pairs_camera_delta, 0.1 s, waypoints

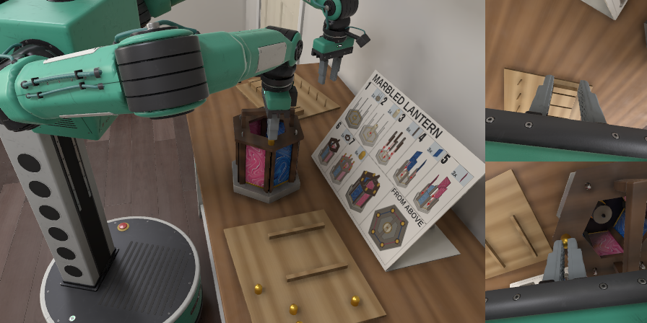R 69 -67 937, -2 78 62, -8 -62 78, 6. L 248 -244 1179, -2 78 63, -86 31 -41, 33. Base. Camera 740, 1 -78 -63

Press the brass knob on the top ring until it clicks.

R: position x=+0 y=+10 z=+8 rotation rx=+0.2 ry=+0.2 rz=-0.3 grip=+2 | L: position x=+0 y=+1 z=+0 | base forward=+0 left=+0 turn_left=+0.0
